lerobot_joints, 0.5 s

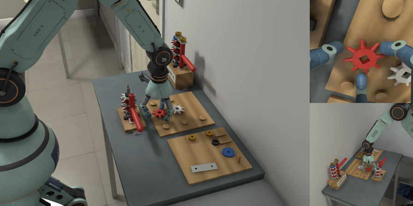R joints -3 30 111 0 31 6, 447 21 26, 0 0 -100, 100 -5 0, 57, tips 0 -36 147, 31 18 147, -32 18 147. Torso joints 274. Base. Camera 172 -846 771, 23 76 -61, 96 -29 0
{"j1.pos": -2.5, "j2.pos": 29.7, "j3.pos": 110.7, "j4.pos": -0.3, "j5.pos": 31.4, "j6.pos": 5.6, "grip.pos": 40, "thumb_x.pos": 0.0, "thumb_y.pos": -36.3, "thumb_z.pos": 147.1, "index_x.pos": 31.4, "index_y.pos": 18.5, "index_z.pos": 146.9, "middle_x.pos": -31.7, "middle_y.pos": 18.3, "middle_z.pos": 146.9, "t1.pos": 273.6, "forward.pos": 0.0, "left.pos": 0.0, "turn_left.pos": 0.0}

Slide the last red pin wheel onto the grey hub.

{"j1.pos": -2.5, "j2.pos": 29.6, "j3.pos": 110.8, "j4.pos": -0.3, "j5.pos": 31.4, "j6.pos": 5.6, "grip.pos": 26, "thumb_x.pos": 0.0, "thumb_y.pos": -25.2, "thumb_z.pos": 147.1, "index_x.pos": 22.7, "index_y.pos": 13.3, "index_z.pos": 146.9, "middle_x.pos": -22.9, "middle_y.pos": 13.1, "middle_z.pos": 147.0, "t1.pos": 273.6, "forward.pos": -0.1, "left.pos": 0.1, "turn_left.pos": 0.0}
